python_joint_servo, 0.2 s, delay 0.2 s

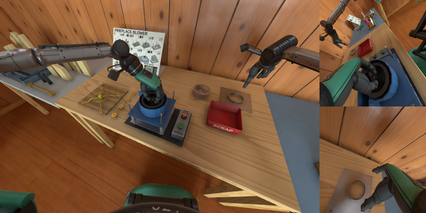R joints 98 55 -93 73 -122 69 -116, 649 -430 137, -1 -1 -100, 77 -63 0, 96, tips 15 -12 123, 23 102 125, 6 107 125, -10 40 66, -21 39 60. L joints 108 44 -105 96 126 -57 -56, 480 67 140, 1 1 -100, 11 99 1, 17, tips 14 -32 124, 24 -64 125, 6 -63 124, -10 -40 61, -21 -40 55. Torso joints 232. Base. Head 4 41. Camera 142 6 480, 65 5 -75, 7 -100 -1
right.servo_j([1.706, 0.968, -1.618, 1.275, -2.134, 1.204, -2.027])
right.gripper.move(0.096)
right.move_thumb(0.015, -0.012, 0.123)
right.move_index(0.023, 0.102, 0.125)
right.move_middle(0.006, 0.107, 0.125)
right.move_ring(-0.010, 0.040, 0.066)
right.move_little(-0.021, 0.039, 0.060)
left.servo_j([1.884, 0.762, -1.831, 1.682, 2.198, -0.997, -0.984])
left.gripper.move(0.017)
left.move_thumb(0.014, -0.032, 0.124)
left.move_index(0.024, -0.064, 0.125)
left.move_middle(0.006, -0.063, 0.124)
left.move_ring(-0.010, -0.040, 0.061)
left.move_little(-0.021, -0.040, 0.055)
torso.move(0.232)
base.move(0.000, 0.000, 0.000)
head.move(0.070, 0.717)

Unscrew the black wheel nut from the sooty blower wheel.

right.servo_j([1.697, 0.961, -1.622, 1.265, -2.135, 1.195, -2.025])
right.gripper.move(0.095)
right.move_index(0.024, 0.105, 0.124)
right.move_middle(0.006, 0.106, 0.126)
left.servo_j([2.138, 0.828, -2.118, 1.976, 1.723, -0.609, 0.034])
left.gripper.move(0.002)
left.move_thumb(0.017, -0.049, 0.118)
left.move_index(0.022, -0.054, 0.122)
left.move_middle(0.006, -0.056, 0.122)
left.move_ring(-0.009, -0.041, 0.057)
left.move_little(-0.021, -0.040, 0.053)
torso.move(0.236)
